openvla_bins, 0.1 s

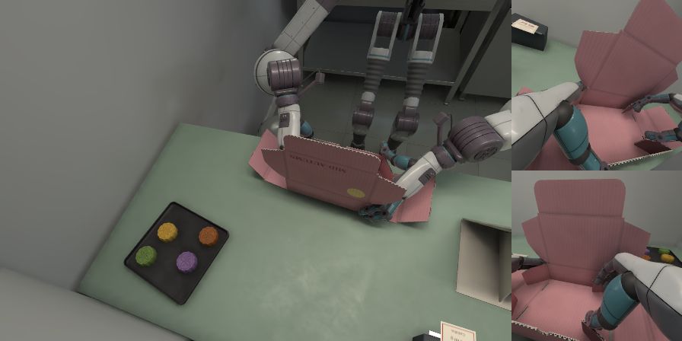R 154 -26 854, 53 68 51, -47 73 -49, 61, tips 22 20 153, 30 102 155, 5 101 154. L 311 19 819, -61 -1 79, 37 -89 27, 119, tips 21 44 130, 30 -160 130, 6 -161 131. Base. Camera 1654, -14 -55 -82

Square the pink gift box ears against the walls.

125 121 122 128 128 128 99 127 122 129 128 131 128 128 130 128 128 128 128 128 128 128 255 128 128 128 128 128 128 128 128 128 128 128 128
